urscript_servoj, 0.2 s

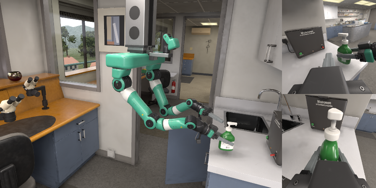R joints -7 39 69 25 -47 -26, 646 -42 1020, 82 41 -41, 45 -89 1, 49. L joints -9 23 104 15 -50 -13, 573 61 1087, 92 -35 -20, -35 -94 0, 0. Torso joints 613. Base. Camera 737 -1117 1559, -52 81 -28, 84 55 3
servoj([-0.1290, 0.6877, 1.2097, 0.4285, -0.8136, -0.4508]) # right
rq_move(100) # right
servoj([-0.1547, 0.3928, 1.8220, 0.2657, -0.8666, -0.2190]) # left
rq_move(255) # left
set_torso([0.613])
set_base([0.000, 0.000, 0.0000])

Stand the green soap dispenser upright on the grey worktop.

servoj([-0.1357, 0.7022, 1.1724, 0.4302, -0.7898, -0.4562]) # right
rq_move(132) # right
servoj([-0.1602, 0.3973, 1.8186, 0.2587, -0.8662, -0.2132]) # left
rq_move(254) # left
set_base([0.000, 0.000, -0.0006])
